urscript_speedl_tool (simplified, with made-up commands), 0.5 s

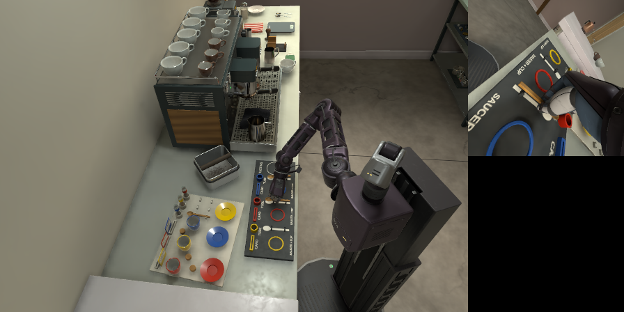R 102 1210 816, -16 99 3, -19 0 -98, 0, tips 12 31 105, 13 47 106, 5 37 57, -8 34 51, -18 34 46. Base. Camera 1208, -6 74 67, 100 8 0

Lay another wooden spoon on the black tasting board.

speedl(in_tool([0.002, 0.000, 0.011, 0.00, 0.00, 0.00]), a=5)
rq_move(255)
set_thumb([0.000, 0.000, 0.000])
set_index([0.000, 0.000, 0.000])
set_middle([0.000, 0.000, 0.000])
set_ring([0.000, 0.000, 0.000])
set_little([0.000, 0.000, 0.000])
set_base([0.000, 0.000, 0.000])
